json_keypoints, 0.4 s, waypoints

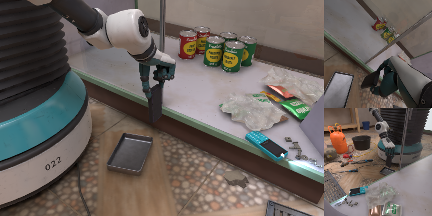R 278 -403 247, 0 -6 -100, 100 6 0, 31, tips 14 15 124, 15 78 126, 6 44 67, -10 42 59, -21 41 54. Camera -245 -794 630, 68 47 -57, 58 -81 2
{"arm": {"points": [277.4, -395.4, 367.2, 252.1, -404.6, 247.5, 303.2, -401.7, 247.4], "thumb": [14.0, 14.7, 124.5], "index": [14.7, 77.8, 125.7], "middle": [6.3, 44.0, 66.8], "ring": [-10.3, 41.5, 59.2], "little": [-21.3, 40.8, 53.8]}}

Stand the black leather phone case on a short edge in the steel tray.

{"arm": {"points": [232.7, -350.9, 320.7, 216.0, -361.7, 201.0, 251.1, -353.4, 200.8], "thumb": [14.3, 20.2, 124.1], "index": [15.7, 72.7, 124.7], "middle": [6.4, 44.0, 67.9], "ring": [-10.3, 41.8, 60.5], "little": [-21.4, 39.8, 54.4]}}
